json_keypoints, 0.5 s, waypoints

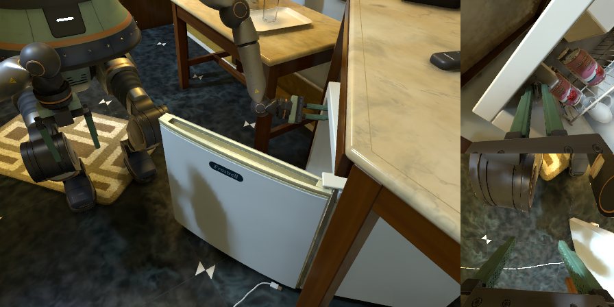R 274 -78 193, 0 0 -100, 0 100 0, 80. L 449 634 152, 67 74 1, 53 -47 -71, 16. Camera 941 -74 702, -62 41 -67, 53 85 2
{"right": {"points": [274.4, -77.6, 313.2, 274.5, -127.6, 193.2, 274.5, -27.6, 193.3]}, "left": {"points": [368.0, 545.2, 150.0, 458.5, 625.3, 138.9, 439.5, 642.2, 164.2]}}

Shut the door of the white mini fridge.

{"left": {"points": [359.2, 535.6, 150.7, 449.4, 615.9, 139.2, 430.4, 632.9, 164.5]}}
